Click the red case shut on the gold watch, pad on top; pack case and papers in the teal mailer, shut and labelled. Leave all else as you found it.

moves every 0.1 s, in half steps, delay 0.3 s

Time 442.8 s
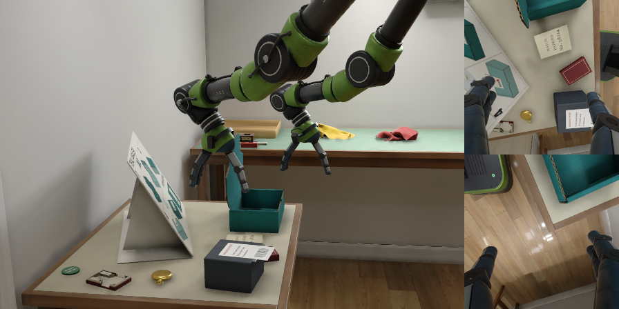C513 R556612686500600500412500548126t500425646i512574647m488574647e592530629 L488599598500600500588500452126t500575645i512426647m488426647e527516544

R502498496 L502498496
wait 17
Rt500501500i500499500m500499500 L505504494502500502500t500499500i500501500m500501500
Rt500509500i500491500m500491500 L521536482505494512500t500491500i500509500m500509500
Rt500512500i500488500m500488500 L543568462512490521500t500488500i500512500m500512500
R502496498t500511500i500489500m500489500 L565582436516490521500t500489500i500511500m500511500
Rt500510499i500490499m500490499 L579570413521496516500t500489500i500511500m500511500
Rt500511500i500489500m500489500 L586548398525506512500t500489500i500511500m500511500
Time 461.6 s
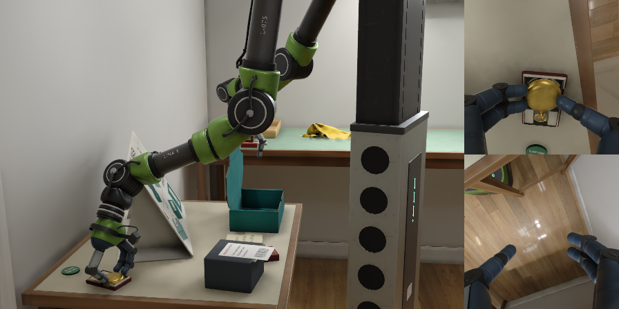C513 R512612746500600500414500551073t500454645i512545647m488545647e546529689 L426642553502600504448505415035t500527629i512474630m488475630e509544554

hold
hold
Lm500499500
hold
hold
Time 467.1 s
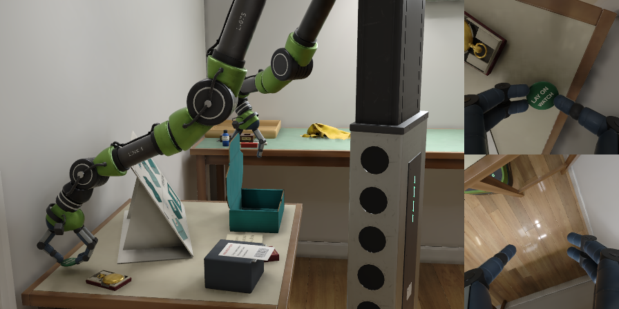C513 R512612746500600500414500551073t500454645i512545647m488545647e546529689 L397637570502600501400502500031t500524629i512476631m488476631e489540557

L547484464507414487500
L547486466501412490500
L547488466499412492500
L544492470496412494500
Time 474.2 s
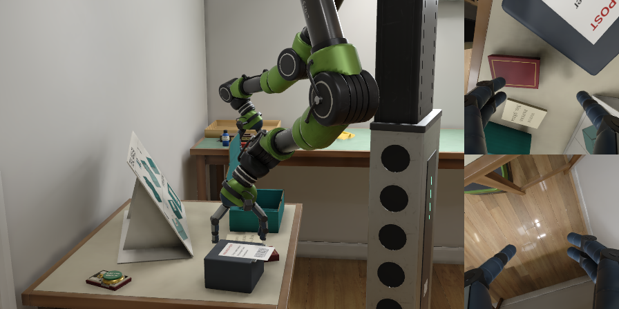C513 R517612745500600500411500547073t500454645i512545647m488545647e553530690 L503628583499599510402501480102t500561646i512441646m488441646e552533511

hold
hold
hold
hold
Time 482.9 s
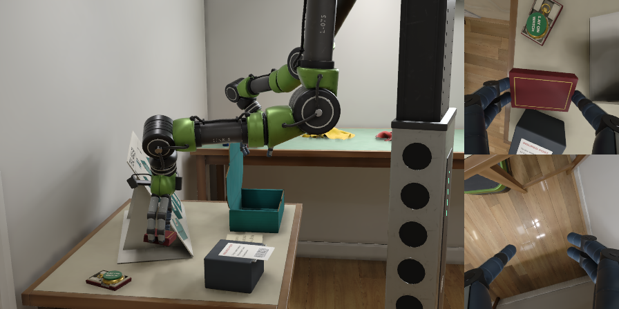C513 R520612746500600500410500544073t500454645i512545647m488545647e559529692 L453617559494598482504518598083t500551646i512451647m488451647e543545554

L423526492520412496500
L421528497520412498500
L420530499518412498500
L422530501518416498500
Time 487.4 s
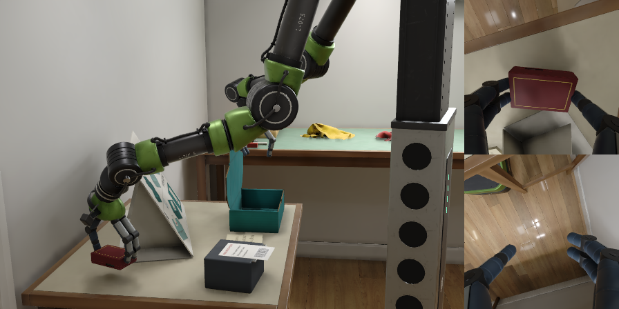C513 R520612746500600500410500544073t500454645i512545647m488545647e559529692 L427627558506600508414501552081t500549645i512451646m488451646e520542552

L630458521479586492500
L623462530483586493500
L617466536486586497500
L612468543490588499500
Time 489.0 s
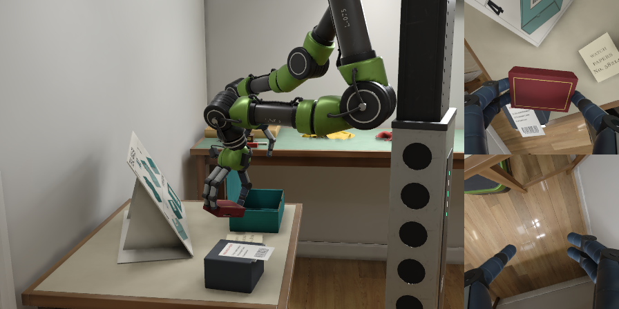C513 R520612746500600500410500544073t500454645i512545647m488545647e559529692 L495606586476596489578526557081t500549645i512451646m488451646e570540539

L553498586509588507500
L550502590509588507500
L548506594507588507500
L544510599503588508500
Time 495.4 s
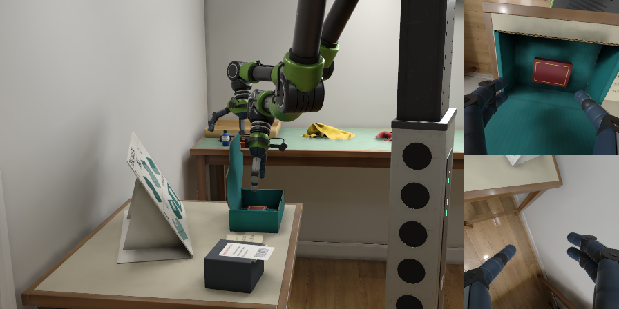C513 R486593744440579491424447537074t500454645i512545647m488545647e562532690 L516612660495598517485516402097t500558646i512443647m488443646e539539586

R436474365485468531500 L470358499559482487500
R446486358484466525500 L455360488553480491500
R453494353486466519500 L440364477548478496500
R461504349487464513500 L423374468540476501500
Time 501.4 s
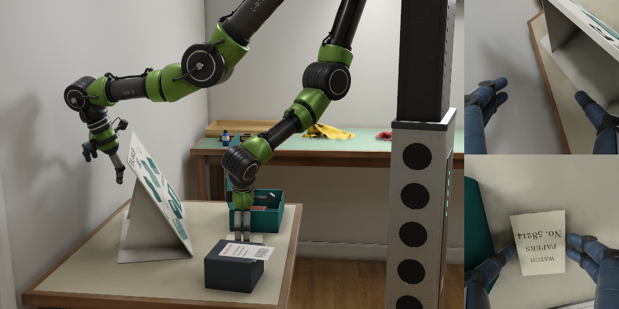C513 R504642612500600499490499401066t500456641i512540642m488540641e563538633 L410593625485581557574548452097t500558646i512443647m488443646e485521574

Ri500499508
Rt500510498i500494498m500494498
Rt500512495m500494496
hold
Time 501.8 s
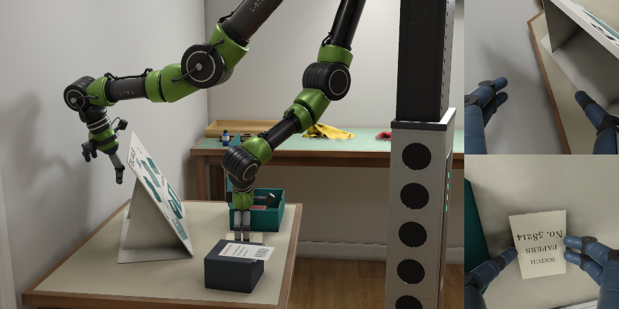C513 R504641612500600498490498401062t500458639i512537639m488537639e563538634 L410593625485581557574548452097t500558646i512443647m488443646e485521574

hold
hold
Rt500512497i500493500m500492499
hold
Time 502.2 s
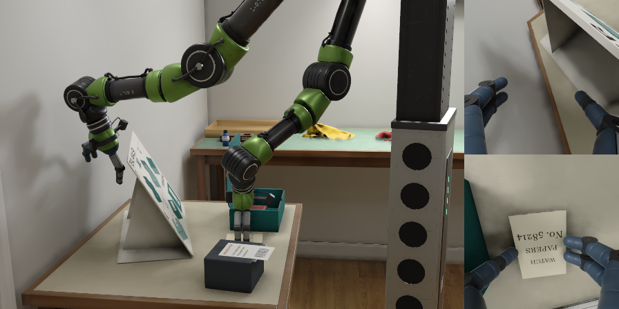C513 R504642612500600497490497401061t500459637i512537637m488537637e564538634 L409593625485581557574548452097t500558646i512443647m488443646e485521574

R504500500t500514497i500492499m500491499
R504496500
R504492500t500515497i500490499m500490498
R502486502
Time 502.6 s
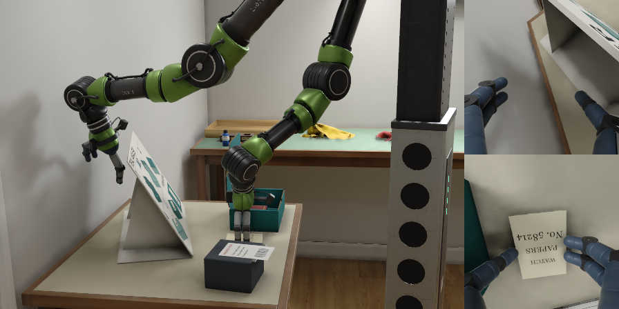C513 R504642612500600497490497401060t500460637i512537637m488537637e563538634 L410593625485581557574548452097t500558646i512443647m488443646e485521574

R502470502t500515497i500488498m500487497
R504454502
R504440502
R504440502
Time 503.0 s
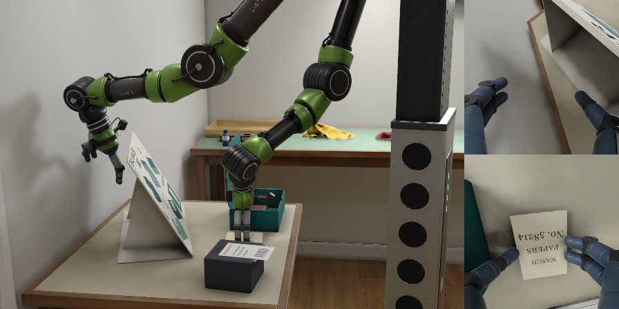C513 R504640612500600498490498401060t500461636i512538638m488538638e564538634 L409593625485581557574548452097t500558646i512443647m488443646e485521574

R502456500
R502476500
L502498500
hold
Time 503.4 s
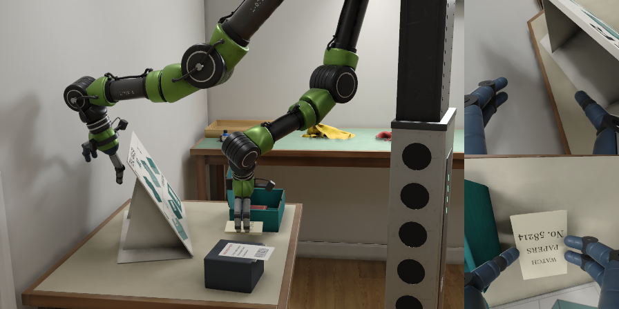C513 R504632612500600498490498401060t500461636i512538638m488538638e569540637 L410593625485581557574548452097t500558646i512443647m488443646e485521574

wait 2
Lt500501500i500499500m500499501
Lt500505500i500495500m500495501
Lt500511500i500489500m500489501
Lt500514500i500487500m500488500
Lt500511500i500488500m500488500
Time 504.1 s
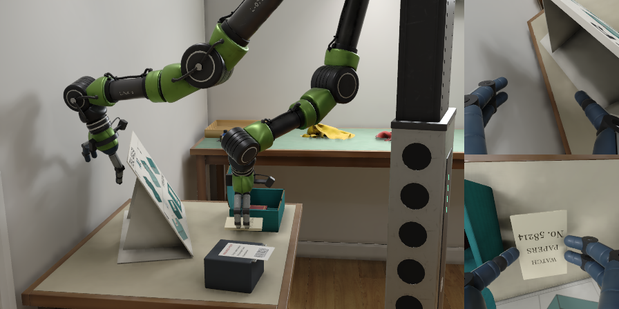C513 R504630612500600498490498401060t500461636i512538638m488538638e570541638 L409593625485581557574548452098t500558646i512443647m488442646e485521574

Lt500507500
Ri500487497 Li500497500m500497500
hold
hold
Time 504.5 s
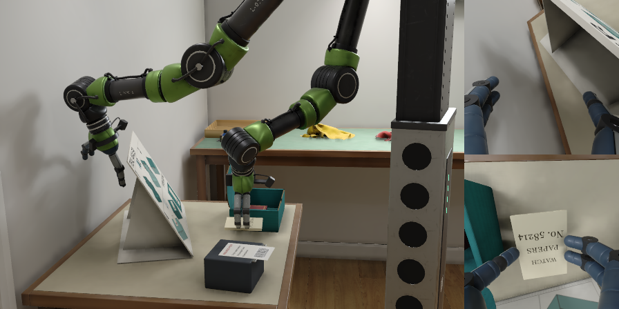C513 R504630612500600498490498401060t500461636i512538638m488538638e570541638 L409593625485581557574548452126t500573646i512428647m488427647e485521574

R528470518500506498500 Lt500492500i500508500m500508500
R549442538502510498500 Lt500488500i500512500m500512500
R560428567502514500500
R554434590502514504500 Lt500490499i500510499m500510499
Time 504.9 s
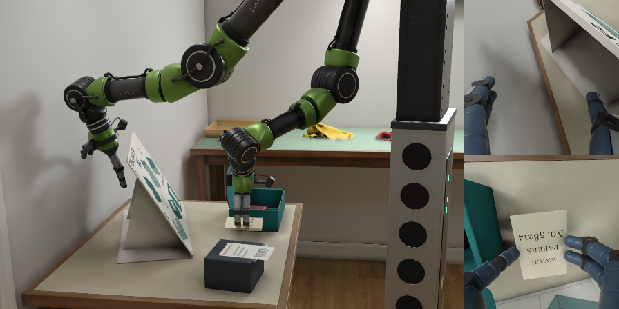C513 R504630612500600498490498401060t500461636i512538638m488538638e570541638 L409593625485581557574548452126t500575646i512427647m488427647e485521574

R541458611502512506500 Lt500490499i500510499m500510499
R531480624502508506500 Lt500490500i500511500m500511500
R521502631 Lt500489500i500512500m500512500
R515512631502500502500 Lt500488500i500512500m500512500
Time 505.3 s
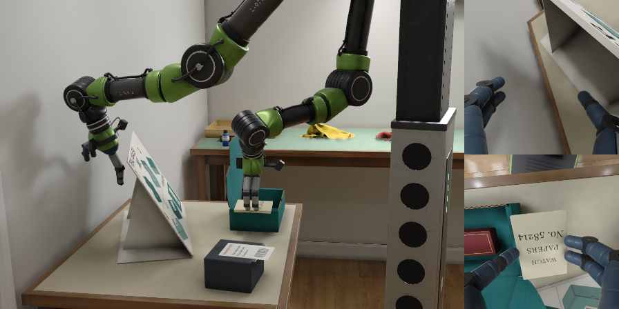C513 R513618625499600499482499402060t500461636i512538638m488538638e585545648 L410593625485581557574548452098t500559646i512443647m488443647e485521574

R511518632500498498500 Lt500489500i500512500m500512500
R506516624498498496500 Lt500489500i500512500m500512500
R506512590 Lt500488500i500512500m500512500
R504506550 Lt500488500i500512500m500512500
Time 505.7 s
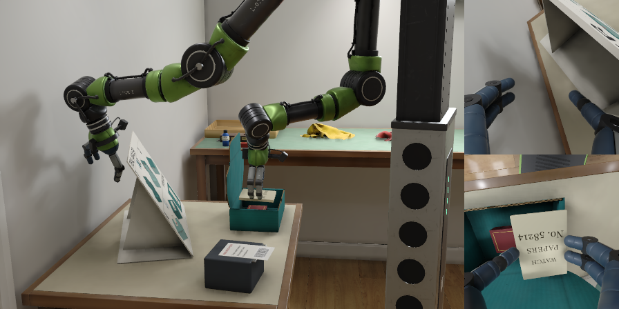C513 R515620646498600499481499402060t500461636i512538638m488538638e594545653 L409593625485581557574548452071t500545646i512457647m488457647e485521574

Lt500488500i500512500m500512500
Lt500488500i500512500m500512500
Lt500497500i500501500m500501500
R502498500 Lt500492498i500506499m500506499
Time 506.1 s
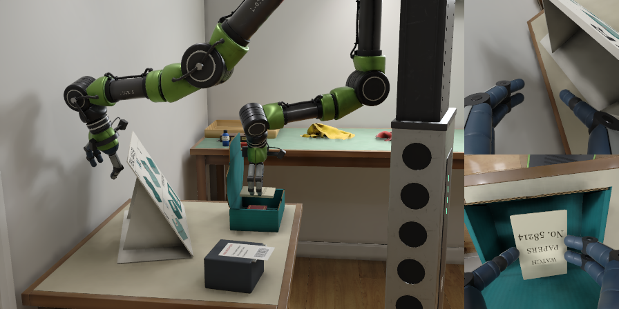C513 R516621657499600498481498402060t500461636i512538638m488538638e597545654 L410593625485581557574548452043t500531646i512471647m488471647e485521574

Lt500496500i500504500m500504500
Lt500493498i500506499m500506499
Lt500485494i500512496m500512496
R500502500 Lt500497499i500503499m500502499
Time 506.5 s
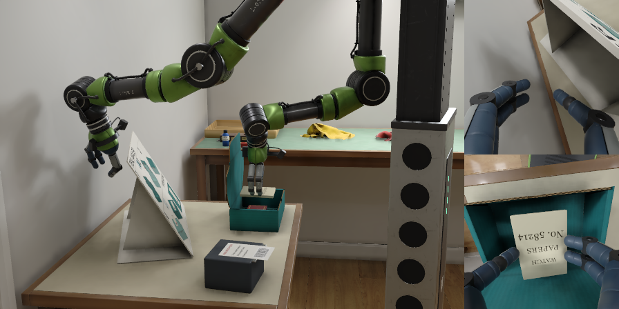C513 R516621657499600498481498402060t500461636i512538638m488538638e597545654 L410593625485581557574548452030t500524645i512477647m488476646e485521574

R496516502500500498500 Lt500492498i500507498m500507498
R492534505 Lt500504503i500498502m500498502
R492552505 Lt500506503i500496502m500496502
R496560502 Lt500507503m500495502
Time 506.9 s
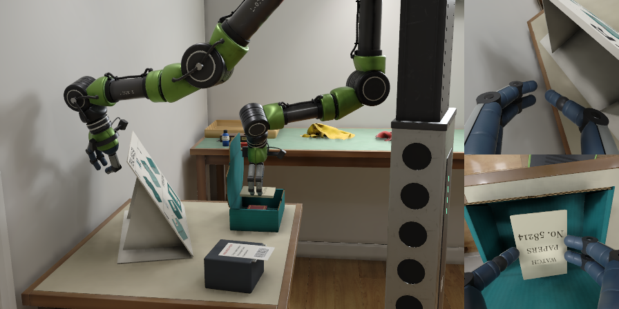C513 R516622658499600498481498402060t500461636i512538638m488538638e596545653 L410593625485581557574548452012t500514643i512485645m488484645e485521574

R500554500
R502544500t500510498i500490497m500489497
Rt500504499i500497499m500496499
Rt500499501i500501501m500501501
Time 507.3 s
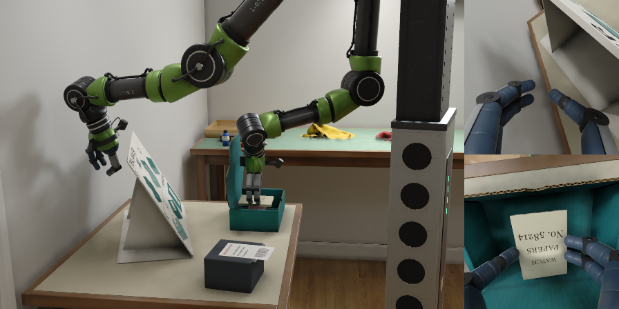C513 R515630658500600498481498402060t500461636i512538638m488538638e593545653 L409593625485581557574548452020t500519645i512482646m488482646e485521574

Rt500498503i500502503m500502503
Rt500497505i500503505m500503505
Rt500496507i500504507m500501506
Rt500494506i500507507m500506507
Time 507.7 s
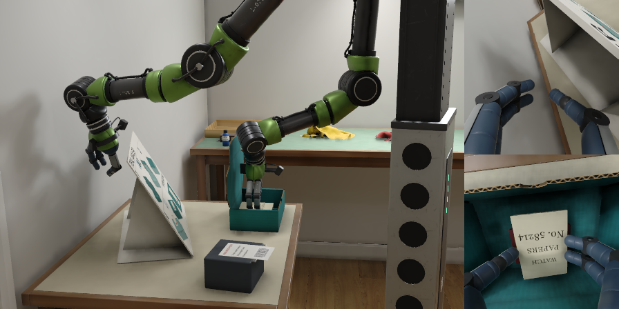C513 R514634658500600498481498402062t500459637i512539638m488539638e591545653 L410593625485581557574548452021t500520646i512481646m488481646e485521574

Ri500506506m500506506
Rt500497502i500502502
Rm500502501
hold
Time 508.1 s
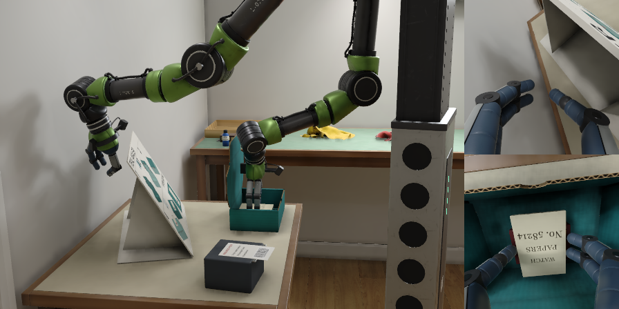C513 R515634658500600498481498402073t500454644i512546646m488543645e591545653 L410593625485581557574548452021t500520646i512481646m488481646e485521574

R502498500t500505500m500500499
R502494500t500507500i500498500m500498499
R502490500i500497500m500497500
R502488500t500497500i500500499m500499500
R504490500t500495500i500501500
hold
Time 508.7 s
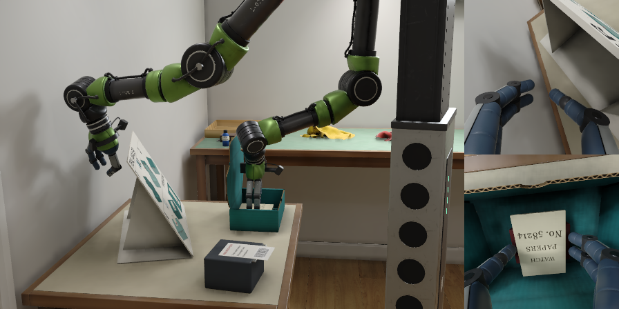C513 R515633658500600498481498402072t500457645i512546647m488546647e591545653 L409593625485581557574548452021t500520646i512481646m488481646e485521574

hold
hold
hold
hold
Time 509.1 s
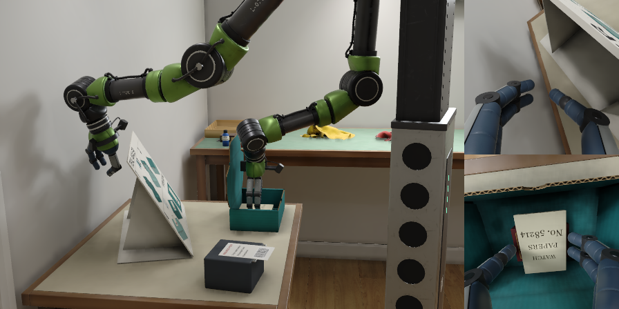C513 R515632658500600498481498402075t500453645i512546647m488546647e592545653 L410593625485581557574548452021t500520646i512481646m488481646e485521574

hold
R500498498
hold
hold
R500500500
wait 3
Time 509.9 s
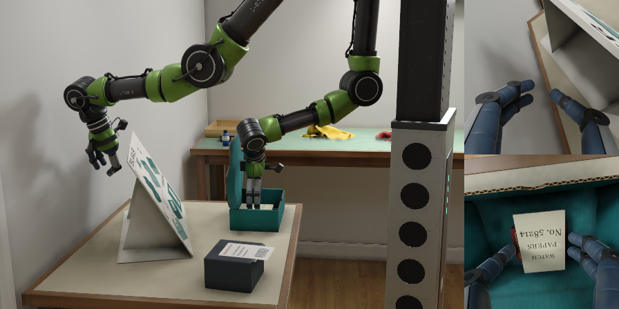C513 R515632658500600498481498402076t500453645i512546647m488546647e591545653 L410593625485581557574548452021t500520646i512481646m488481646e485521574

R502482500
R502460500
R502432500
R504416500
R504432500
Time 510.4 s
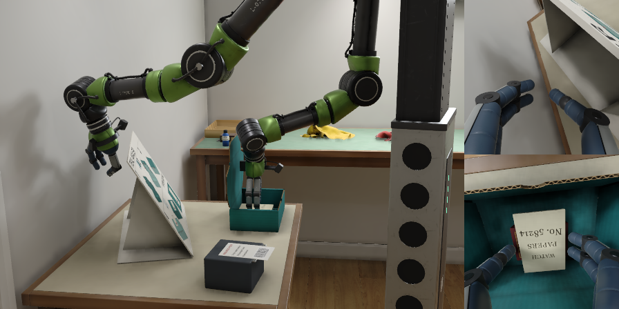C513 R514631658500600498481498402076t500453645i512546647m488546647e592545653 L409593625485581557574548452021t500520646i512481646m488481646e485521574

R504460500
hold
hold
hold
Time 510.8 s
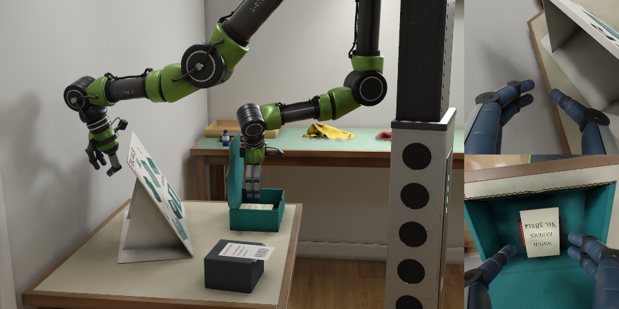C513 R514620658500600498481498402076t500453645i512546647m488546647e595545653 L410593625485581557574548452021t500520646i512481646m488481646e485521574

hold
Rt500495501i500504501m500505501
Rt500490502i500513501m500514501
Rt500479501i500520501m500521501
Rt500479500i500519500m500519500
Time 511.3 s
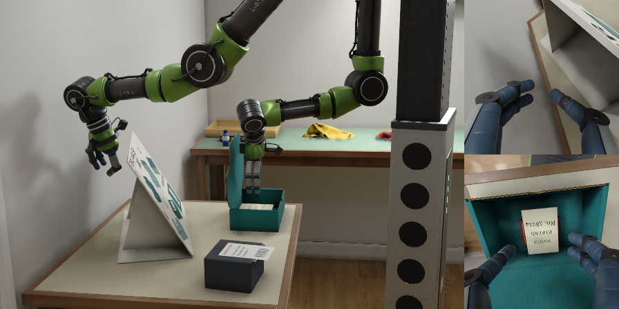C513 R514618658500600498481498402076t500453645i512546647m488546647e595545653 L409593625485581557574548452021t500520646i512481646m488481646e485521574

Ri500512499m500512499
Rt500491498i500509498m500509498
hold
Ri500504499m500504499
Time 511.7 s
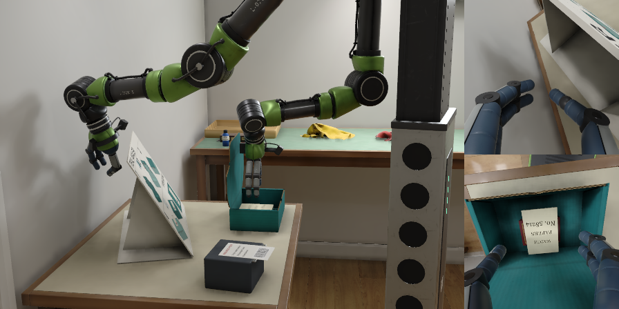C513 R515618658500600498481498402114t500434647i512565648m488565648e595545653 L410593625485581557574548452021t500520646i512481646m488481646e485521574

Rt500504500i500496500m500496500 L504490500504502500500t500499500
Rt500512500i500488500m500488500 L504448502518506504500i500501500m500501500
Rt500512500i500488500m500488500 L508402505535510509500
Rt500511500i500489500m500490500 L527370510547508512500
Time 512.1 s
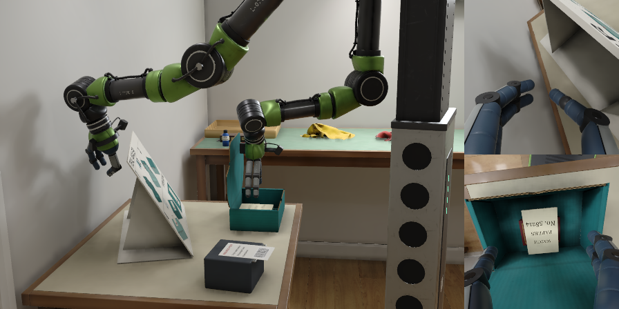C513 R514618658500600498481498402126t500425645i512574646m488574647e595545653 L410593625485581557574548452021t500520646i512481646m488481646e485521574

Rt500511500i500489500m500489500 L555368511551502512500
Rt500512500i500489500m500489500 L594396514549490504500
Rt500511500i500489500m500489500 L626436515542478494500
Rt500511500i500489500m500489500 L642490516535468483500
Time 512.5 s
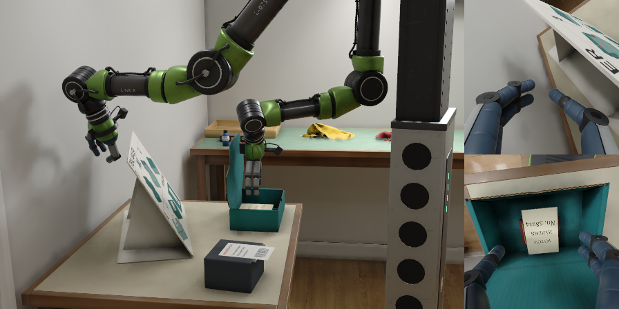C513 R514618658500600498481498402103t500439646i512559647m488560647e595545653 L411578626484568571570559459020t500519646i512482646m488482646e493528569

Rt500511500i500489500m500489500 L644538516528466474500
Rt500511500i500489500m500489500 L627580511523470468500
Rt500512500i500488500m500489500 L605602509521480466500
Rt500512500i500488500m500488500 L569582504
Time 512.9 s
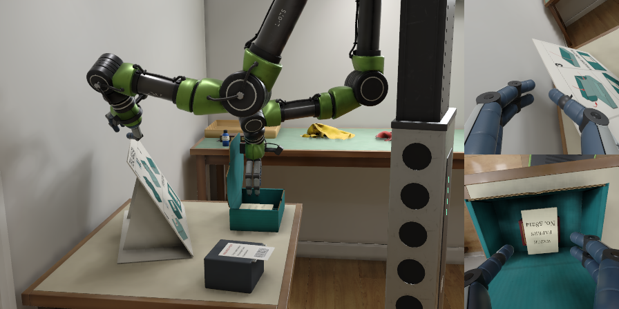C513 R515618658500600498481498402075t500453646i512546647m488546647e595545653 L430569629476552582575563482019t500519646i512482646m488482646e516540562

Rt500512500i500488500m500488500 L536548501509496487500
Rt500512500i500487500m500487500
Rt500512500i500488500m500487500
Rt500504499i500497499m500497499
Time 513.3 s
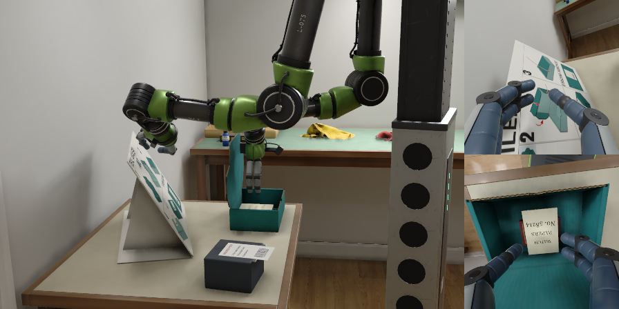C513 R515618658500600498481498402048t500467646i512532647m488533647e595545653 L446582630475547584586551497019t500519646i512482646m488482646e528543559

Rt500509497i500493498m500493498
Rt500503499i500497499m500497499
Rt500508498i500493499m500493499
Rt500511496i500491497m500490497 L500498500
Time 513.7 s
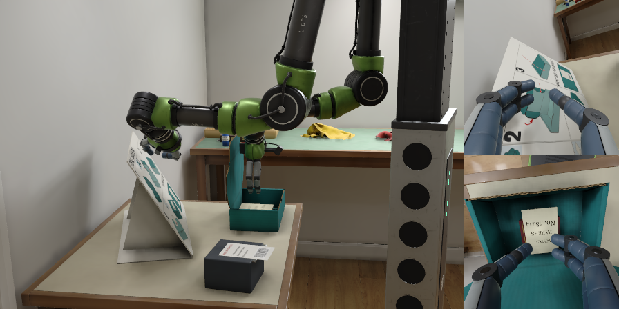C513 R514618658500600498481498402026t500478645i512521647m488522647e595545653 L447584630475547585587550498019t500519646i512482646m488482646e528543559

Rt500499501i500500501m500500501
Rt500494503
hold
hold
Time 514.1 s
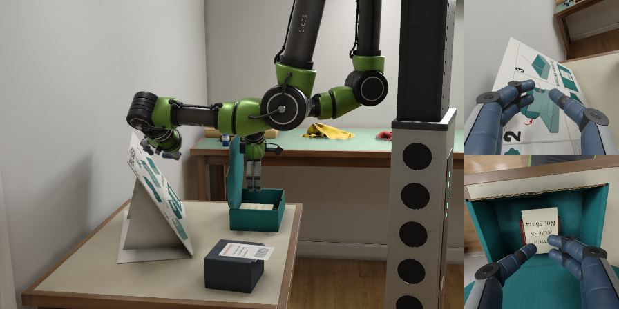C513 R515618658500600498481498402011t500487643i512515645m488515645e595545653 L447584630475547585587550498019t500519646i512482646m488482646e528543559

Rt500499500 B498498502
Ri500501500 B493491507
B485482514
B477472520
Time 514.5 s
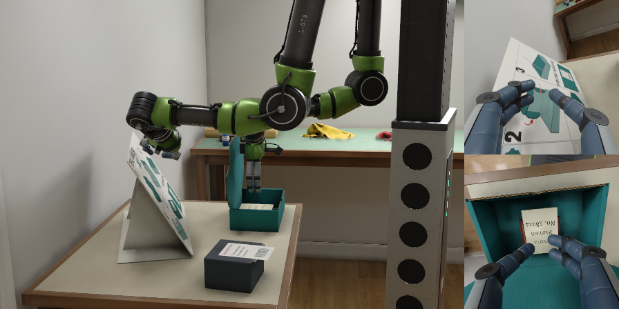C513 R514618658500600498481498402019t500481646i512517646m488518647e595545653 L446584630475547585587550498019t500519646i512482646m488482646e528543559

L512494505 B470464526
B465456532
B461452536
B460449537
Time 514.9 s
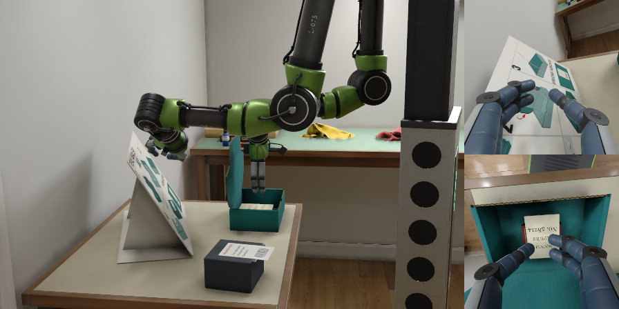C513 R519619658501600498485499401020t500481645i512518647m488518647e601545657 L452584628472547584587550501019t500519646i512482646m488482646e538543560

B459449538
B461450537
B463454534
B468459530
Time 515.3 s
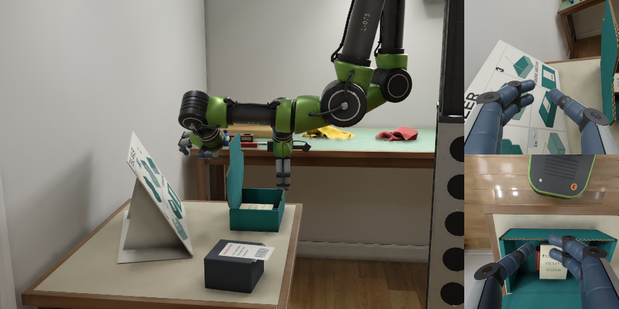C513 R540618664500600498496498400020t500481645i512518647m488518647e622545673 L477583626462547580586550511019t500519646i512482646m488482646e571543569

B473466525
B480475519
B487485512
hold
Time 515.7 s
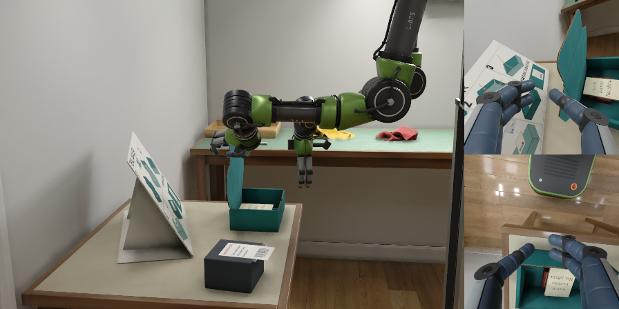C513 R555618670500600498506498400020t500481645i512518647m488518647e635545686 L496583626455547576584550519019t500519646i512482646m488482646e594543578

hold
hold
hold
hold
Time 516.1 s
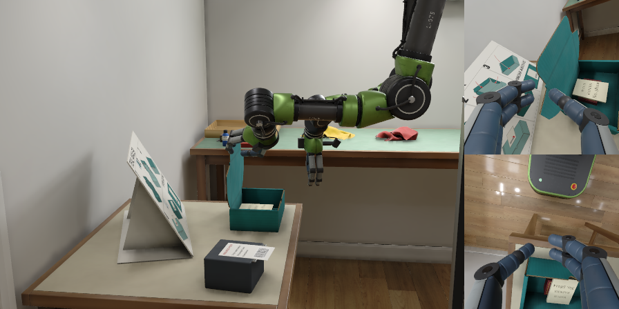C513 R559618672500600498509498400020t500481645i512518647m488518647e637545689 L502583626452547574584550522019t500519646i512482646m488482646e599543580

hold
hold
hold
hold
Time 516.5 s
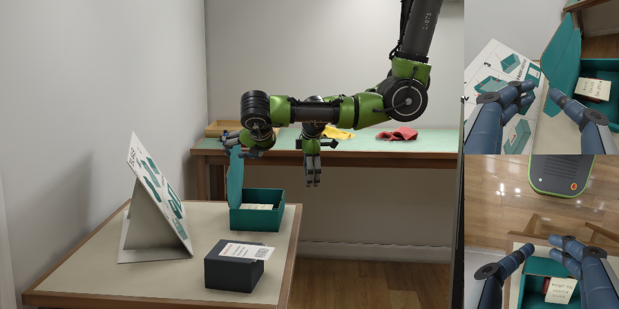C513 R558618671501600498509498400020t500481645i512518647m488518647e637545689 L500584626453547575584550522019t500519646i512482646m488482646e599543580

R498498500498504500500 L496498502500500496500
R485490507484522497500 L476484528500500478500
R471480516470544497500 L456470554501500460500
R458472524457562496500 L456468554501500462500
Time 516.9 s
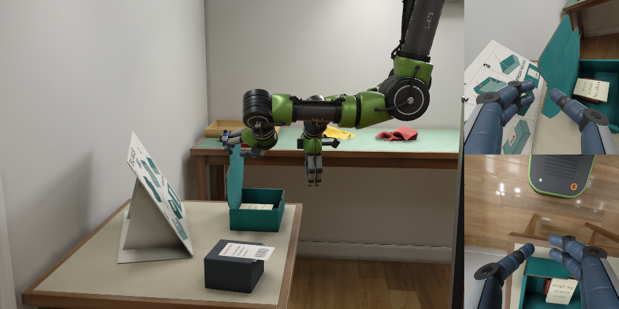C513 R559618671501600498509498400020t500481645i512518647m488518647e637545689 L501584626453547575584550522019t500519646i512482646m488482646e599543580

R452468528453570494500 L473480534
R450466530451572494500 L491492513499500490500
R450462528451572496500
R450460526454572498500
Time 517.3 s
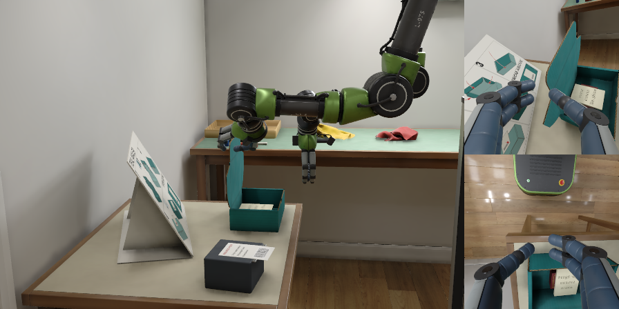C513 R555616673500599485490485402020t500481645i512518647m488518647e635545688 L496581632461554575591536522019t500519646i512482646m488482646e588541582

R446460525454572498500
R444458527453572496500
R438454527453572496500
R436450525453572494500
